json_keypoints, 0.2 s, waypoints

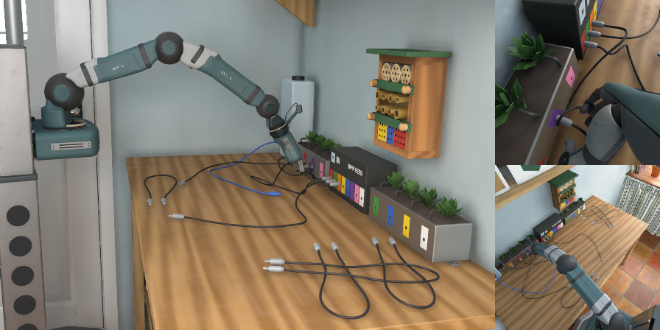R 790 -177 49, 65 41 -63, -14 -75 -64, 32, tips 16 15 109, 16 80 109, 6 43 74. Base. Camera -165 -1844 479, 40 89 -22, 91 -41 2
{"arm": {"points": [711.3, -227.0, 124.7, 793.5, -157.8, 65.3, 786.1, -196.8, 32.2], "thumb": [15.8, 14.7, 108.6], "index": [15.5, 79.5, 109.4], "middle": [5.8, 43.4, 74.0]}, "base": [0.0, 0.0, 0.000]}

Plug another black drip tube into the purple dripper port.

{"arm": {"points": [684.6, -226.7, 143.6, 766.1, -156.2, 84.6, 758.9, -196.0, 50.7], "thumb": [15.7, 14.8, 108.6], "index": [15.4, 80.1, 109.6], "middle": [5.8, 43.4, 74.1]}}
